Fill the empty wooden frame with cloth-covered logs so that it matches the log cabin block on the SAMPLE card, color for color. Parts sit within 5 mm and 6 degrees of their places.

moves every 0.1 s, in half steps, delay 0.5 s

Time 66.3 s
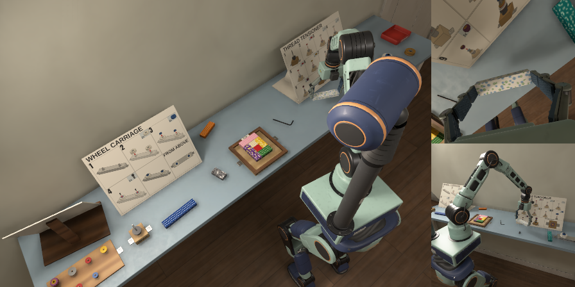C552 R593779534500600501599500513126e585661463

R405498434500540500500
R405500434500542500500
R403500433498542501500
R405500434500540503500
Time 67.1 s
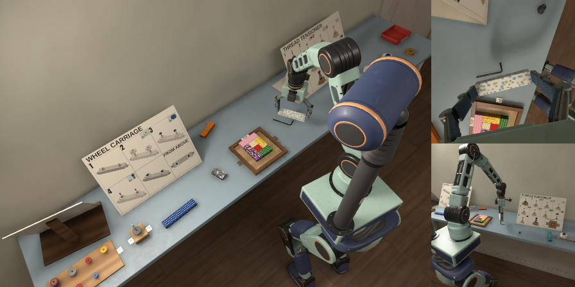C552 R548779503501600500586499448126e564651440

R462536474501516502500
R480536486498508501500
R493526495498504501500
R499512498
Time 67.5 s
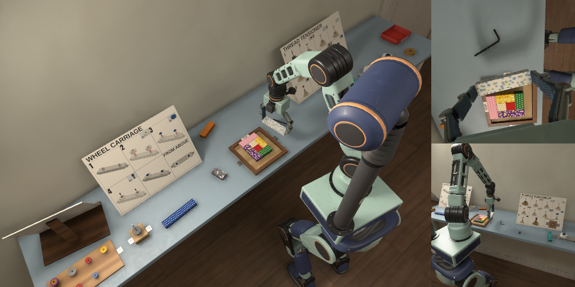C552 R528782490501600500567499426126e556652433

hold
hold
hold
R500502500
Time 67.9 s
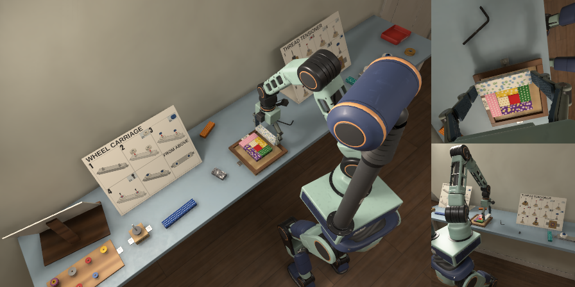C552 R523789486501600500561500420126e550655434

R500508500498500501500
R500512500
R500510500
R499510498501500502500
R497510497
R495508497
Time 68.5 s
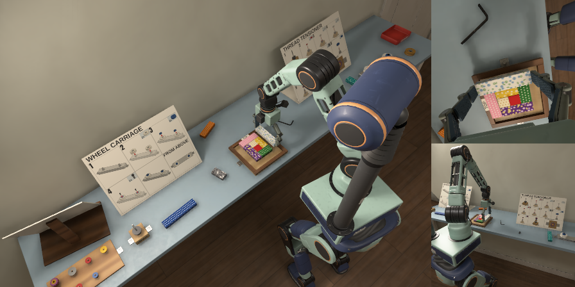C552 R523790486500600500561500420126e550655435

R495508497
R497510497
R500510500
R501510502
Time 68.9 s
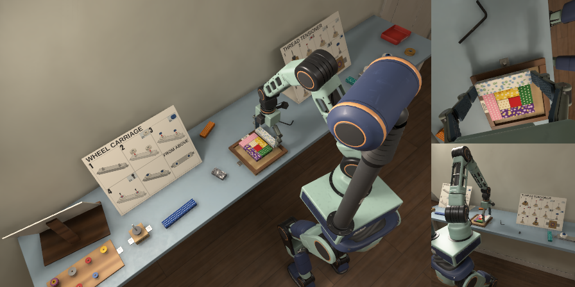C552 R522792486499600500560500420126e549656436

R500508503
R500506503500500500510
hold
R500502500
